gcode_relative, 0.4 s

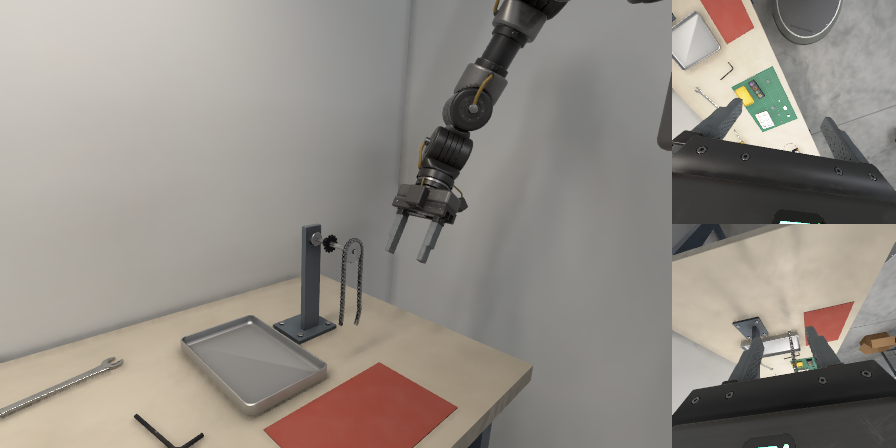R 166 -598 153, 40 31 -86, -62 79 0, 60. L 450 -83 446, 0 0 -100, 0 100 0, 110. Camera 365 65 362, -10 -97 -23, -100 9 3

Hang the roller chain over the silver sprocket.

M2
